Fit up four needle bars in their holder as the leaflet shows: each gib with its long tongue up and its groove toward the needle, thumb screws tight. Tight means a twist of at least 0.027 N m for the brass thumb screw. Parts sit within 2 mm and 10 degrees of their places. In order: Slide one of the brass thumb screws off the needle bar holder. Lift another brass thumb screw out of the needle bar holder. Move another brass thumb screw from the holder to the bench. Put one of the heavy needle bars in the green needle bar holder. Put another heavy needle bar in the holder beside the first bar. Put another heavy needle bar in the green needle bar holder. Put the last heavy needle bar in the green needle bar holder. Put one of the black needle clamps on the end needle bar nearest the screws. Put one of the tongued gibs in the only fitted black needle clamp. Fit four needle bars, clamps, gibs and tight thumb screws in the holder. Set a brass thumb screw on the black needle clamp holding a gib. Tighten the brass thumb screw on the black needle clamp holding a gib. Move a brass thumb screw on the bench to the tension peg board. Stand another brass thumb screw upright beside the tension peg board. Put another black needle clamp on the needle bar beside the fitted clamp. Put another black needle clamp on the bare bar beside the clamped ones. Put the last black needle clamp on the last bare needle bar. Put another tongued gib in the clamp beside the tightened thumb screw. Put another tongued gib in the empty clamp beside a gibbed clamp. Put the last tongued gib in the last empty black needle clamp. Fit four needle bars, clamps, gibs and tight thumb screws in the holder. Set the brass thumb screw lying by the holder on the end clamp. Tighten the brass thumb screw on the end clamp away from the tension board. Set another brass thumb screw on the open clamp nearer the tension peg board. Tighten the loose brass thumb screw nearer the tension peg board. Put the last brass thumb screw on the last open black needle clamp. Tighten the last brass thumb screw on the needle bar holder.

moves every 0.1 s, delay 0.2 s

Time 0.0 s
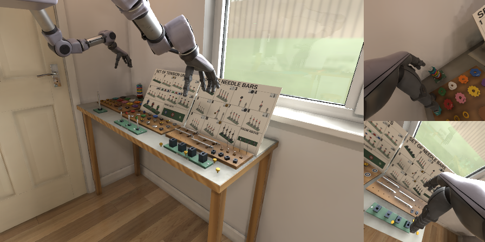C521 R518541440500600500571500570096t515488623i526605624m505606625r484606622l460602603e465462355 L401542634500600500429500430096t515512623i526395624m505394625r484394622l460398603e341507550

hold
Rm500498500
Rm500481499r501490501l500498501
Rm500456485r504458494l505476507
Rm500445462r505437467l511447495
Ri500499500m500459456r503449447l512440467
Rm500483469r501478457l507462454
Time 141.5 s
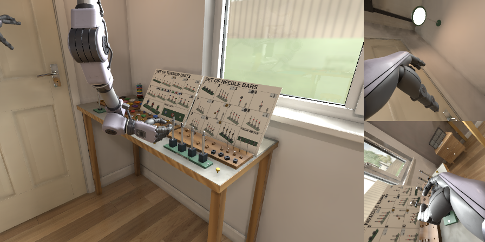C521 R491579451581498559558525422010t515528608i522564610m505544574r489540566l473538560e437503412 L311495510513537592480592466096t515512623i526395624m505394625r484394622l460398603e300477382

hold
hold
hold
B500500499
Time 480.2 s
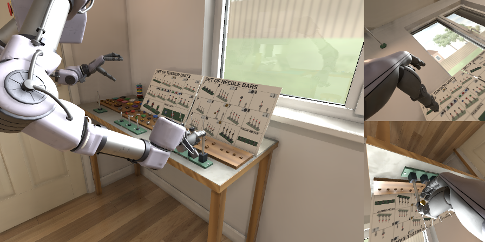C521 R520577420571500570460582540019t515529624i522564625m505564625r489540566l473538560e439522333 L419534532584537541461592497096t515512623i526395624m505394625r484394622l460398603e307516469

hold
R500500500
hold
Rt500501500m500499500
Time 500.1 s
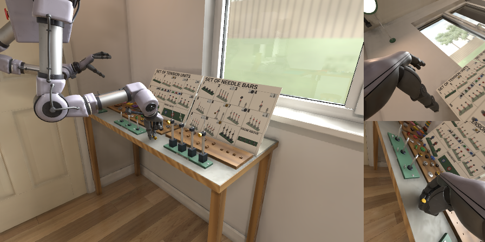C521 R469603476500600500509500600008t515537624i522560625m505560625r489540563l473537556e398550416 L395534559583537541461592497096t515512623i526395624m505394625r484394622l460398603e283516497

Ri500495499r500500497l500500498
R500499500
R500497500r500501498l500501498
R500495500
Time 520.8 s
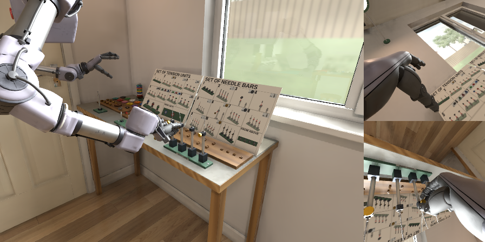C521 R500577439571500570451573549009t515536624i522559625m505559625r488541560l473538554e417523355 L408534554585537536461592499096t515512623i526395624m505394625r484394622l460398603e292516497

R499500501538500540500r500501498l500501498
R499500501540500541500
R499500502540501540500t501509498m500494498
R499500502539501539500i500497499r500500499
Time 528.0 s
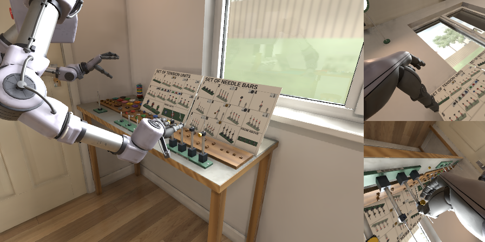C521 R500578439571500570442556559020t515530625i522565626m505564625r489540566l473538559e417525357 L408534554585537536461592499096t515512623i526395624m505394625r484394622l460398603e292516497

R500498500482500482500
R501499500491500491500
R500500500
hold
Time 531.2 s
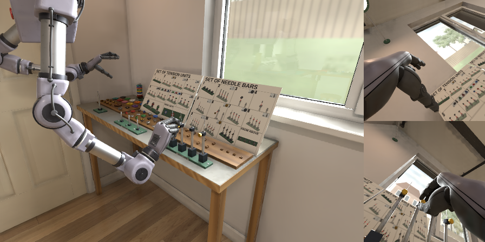C521 R499577440570500571508401492008t515535624i521558625m505558625r488543558l472540552e411548395 L408534554585537537461592499096t515512623i526395624m505394625r484394622l460398603e292516497

R500499500538501541500t501504499m500499500l500499501
R500499499537500540500i500498500r500500501l500499501
R500499499535500537500r500500502l500500501
R500499499531500533500t501503499i500498499l500500502
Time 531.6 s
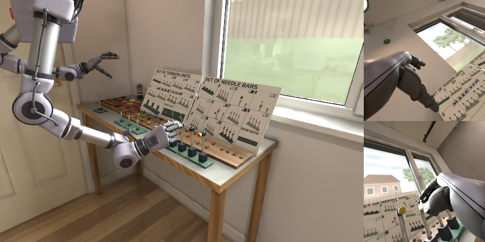C521 R499577440571499570556439443008t515535624i521558626m505559625r488542559l473539553e395546399 L408534554585537537461592499096t515512623i526395624m505394625r484394622l460398603e292516497

R500499500526500528500m500499499r500499502
R500499500521499523500t500502499r500499502l500499502
R500499500519499521500t500503499
R500500500519499520500t501506498i500497499m500498499
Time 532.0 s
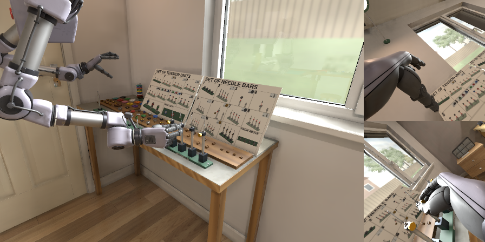C521 R500576439572499570570497428009t515534624i521558625m505559625r489541561l473539555e385541395 L408534554585537536461592499096t515512623i526395624m505394625r484394622l460398603e292516497

R500500500520499522500t501509498i500496499m500497499r500501498l500501498
R500500499522499524500t502510498m500496499r500500497
R500500499522499524500i500495499r500500497
R501501499522499523500t501507498r500501497l500501498
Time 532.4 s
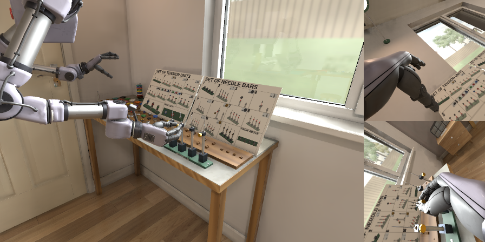C521 R500576440572499570565538434008t515535624i521558625m505559625r488541561l473539555e390536379 L408534554585537536461592499096t515512623i526395624m505394625r484394622l460398603e292516497

R501501499520499522500t501505499i500496499m500497499r500501498
R501501498514499516500t500503499i500497499m500498499r500501499
Rt500503499i500498499m500499499r500500501
R500501499t500502499r500499502l500499502
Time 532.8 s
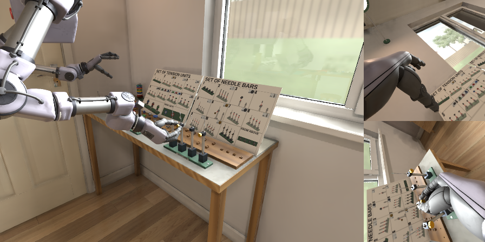C521 R500576440571499570547574452008t515535625i521558626m505559625r488542558l472540553e404529363 L408534554585537536461592499096t515512623i526395624m505394625r484394622l460398603e292516497

Rr500499503
Rm500499500r500499503l500499503
Rt501504499
Rt501505499
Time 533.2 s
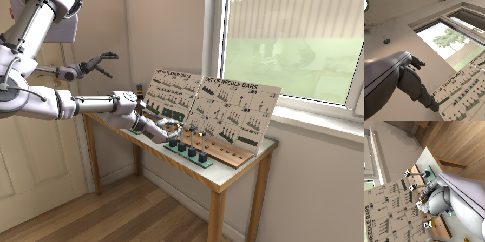C521 R500576439571500570545577454009t515534624i521558625m505559625r488541560l473539554e408527360 L408534554585537536461592499096t515512623i526395624m505394625r484394622l460398603e292516497

Rt501502500i500499500l500500499
Rt500499500i500499500m500500499r500500499
Ri500501500
Rt500499500m500501500
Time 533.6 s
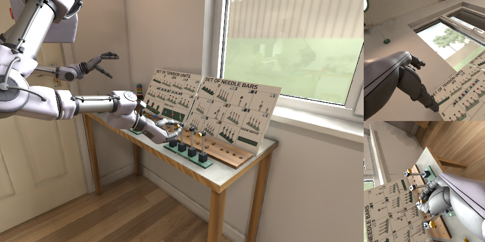C521 R500576439571500570545576454009t515534625i521558626m505559625r489541561l473539555e408527360 L408534554585537536461592499096t515512623i526395624m505394625r484394622l460398603e292516497

Rt500499500i500502500m500502501
Rt500498500m500502500
Rt500496500i500504500m500504500
Ri500505500m500503500r500500503l500500502
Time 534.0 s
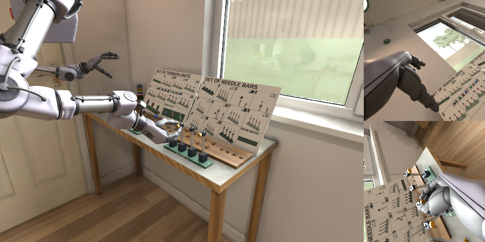C521 R500576439571500570545576454012t515533625i522560626m505561625r489541560l473539555e408527360 L408534554585537536461592499096t515512623i526395624m505394625r484394622l460398603e292516497

Rr500500504l500499503
Ri500502500r500500504l500499504
R500500500496500496500
R500500500489500488500r500500502
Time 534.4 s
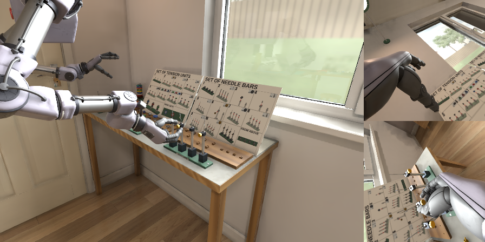C521 R500576439571500570545576454020t515529625i522565626m505564625r489541564l473538557e408527360 L408534554585537536461592499096t515512623i526395624m505394625r484394622l460398603e292516497

R499500501482500481500l500500501
R499500501478500477500
R499500501477501476500
R499500500477501476500
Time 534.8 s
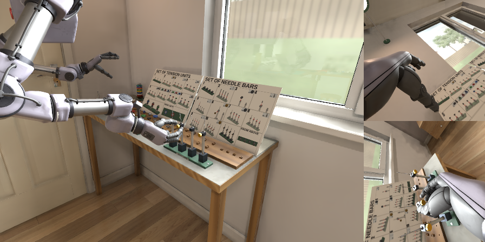C521 R500576439571500571558557442020t515529625i522565626m505564625r489541566l473538559e401530366 L408534554585537537461592499096t515512623i526395624m505394625r484394622l460398603e292516497

R499500501479501477500
R500500501480501479500
R500499501480501480500
R499499500479501478500
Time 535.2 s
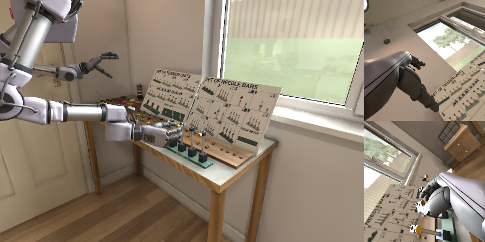C521 R500576439571500571570514430020t515529625i522565626m505564625r489541566l473538560e387537384 L408534554585537537461592499096t515512623i526395624m505394625r484394622l460398603e292516497

R499500501475501473500
R499500503471500469500
R500500503467500464500
R500500502463500461500
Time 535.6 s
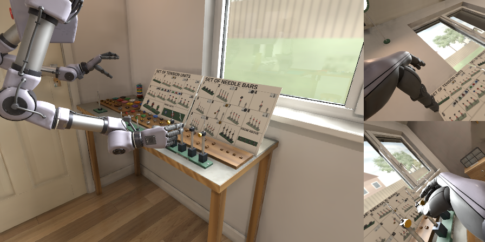C521 R499577439571501570566467433020t515529625i522565626m505564625r489541566l473538560e386542397 L408534554585537537461592499096t515512623i526395624m505394625r484394622l460398603e292516497

R500500501461499459500
R500501500461499459500
R500501499461499459500
R501501500462499459500
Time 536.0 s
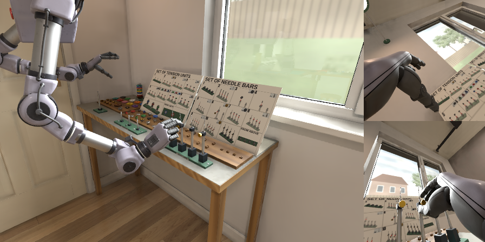C521 R499577440571501570532411469020t515529625i522565626m505564625r489541566l473538560e399547398 L408534554585537536461592499096t515512623i526395624m505394625r484394622l460398603e292516497

R501501499462499460500
R501501499462500459500
R501500498461499459500
R502500498461499460500
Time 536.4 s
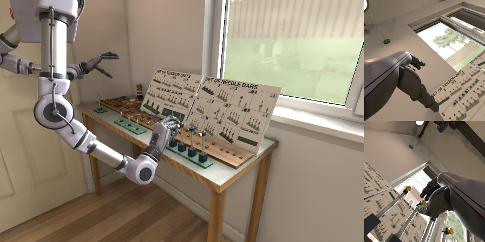C521 R499577440571500570477406524020t515529625i522565626m505564625r489541566l473538560e414547392 L408534554585537536461592499096t515512623i526395624m505394625r484394622l460398603e292516497

R502500498461500460500
R501500498461500459500
R500500498461499460500
R501499498460499459500
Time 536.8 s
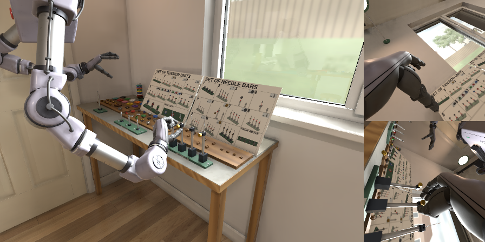C521 R499578440572500570437457565020t515529625i522565626m505564625r489541566l473538560e419541379 L408534554585537536461592499096t515512623i526395624m505394625r484394622l460398603e292516497

R501499498461500460500
R500499499461500460500
R500498499461499460500
R500498499462499461500
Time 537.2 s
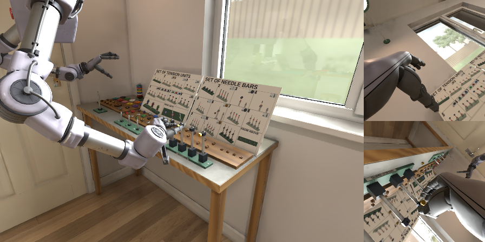C521 R500578439571500570435537566020t515529625i522565626m505564625r489541566l473538560e418530362 L408534554586537536461592499096t515512623i526395624m505394625r484394622l460398603e292516497

R501498499468500467500
R500498500476500475500
R500498500487500486500
R500499500495500495500
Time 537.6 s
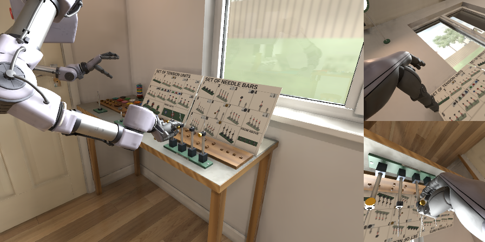C521 R500577439571500570469590532020t515529625i522565626m505564625r489541566l473538560e417521354 L408534554585537536461592499096t515512623i526395624m505394625r484394622l460398603e292516497

hold
hold
Rt500502500i500498500
Rt500505500i499494500m500496501
